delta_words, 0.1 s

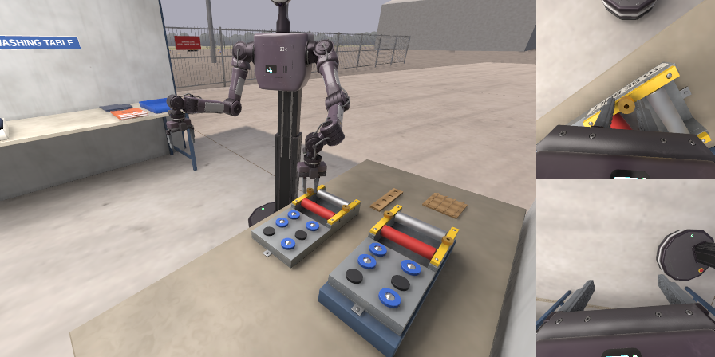R -448 453 1220, 0 100 0, 69 0 72, 110. L 173 539 889, 0 100 0, 100 0 7, 36. Base. Camera 619, 0 48 88, 100 0 0

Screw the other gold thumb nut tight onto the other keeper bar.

R right 0 tipaway 0 L right 1 away 1 ccw 12 B500500500
